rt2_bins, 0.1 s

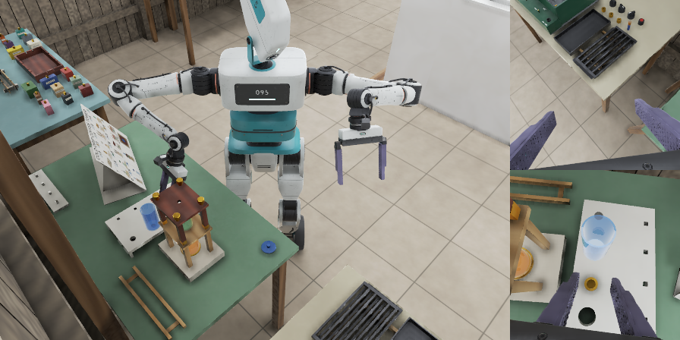R 363 -385 873, 27 -30 -92, -74 -67 0, 51. L 490 331 1130, 49 9 -87, 17 -98 0, 128. Base. Camera 1415 47 2112, -70 -5 -72, -4 100 -3

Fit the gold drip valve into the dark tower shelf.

0 128 128 117 129 128 129 154 128 128 128 128 128 128 0 128 128 128
